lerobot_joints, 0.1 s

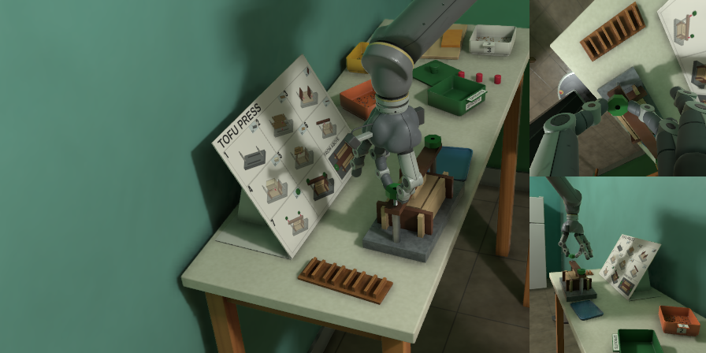R joints -20 19 -7 119 -9 48 30, 501 111 164, 0 0 -100, 85 -53 0, 30, tips 0 -28 176, 30 95 176, 0 25 177, -30 99 175. Torso joints 852. Base. Camera -20 1197 1015, 51 -66 -55, -83 -54 -12
{"j1.pos": -20.1, "j2.pos": 19.5, "j3.pos": -6.9, "j4.pos": 119.2, "j5.pos": -8.9, "j6.pos": 48.3, "j7.pos": 30.2, "grip.pos": 20, "thumb_x.pos": 0.0, "thumb_y.pos": -27.8, "thumb_z.pos": 175.5, "index_x.pos": 30.3, "index_y.pos": 95.1, "index_z.pos": 175.9, "middle_x.pos": 0.0, "middle_y.pos": 25.3, "middle_z.pos": 177.5, "ring_x.pos": -30.3, "ring_y.pos": 99.2, "ring_z.pos": 174.9, "t1.pos": 851.8, "forward.pos": 0.0, "left.pos": 0.0, "turn_left.pos": 0.0}

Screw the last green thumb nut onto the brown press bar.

{"j1.pos": -19.6, "j2.pos": 19.4, "j3.pos": -6.7, "j4.pos": 119.3, "j5.pos": -8.2, "j6.pos": 48.1, "j7.pos": 29.5, "grip.pos": 10, "thumb_x.pos": 0.0, "thumb_y.pos": -16.8, "thumb_z.pos": 172.5, "index_x.pos": 30.3, "index_y.pos": 94.9, "index_z.pos": 176.0, "middle_x.pos": 0.0, "middle_y.pos": 9.0, "middle_z.pos": 172.2, "ring_x.pos": -30.3, "ring_y.pos": 99.7, "ring_z.pos": 174.6, "t1.pos": 851.8, "forward.pos": 0.1, "left.pos": 0.0, "turn_left.pos": 0.0}
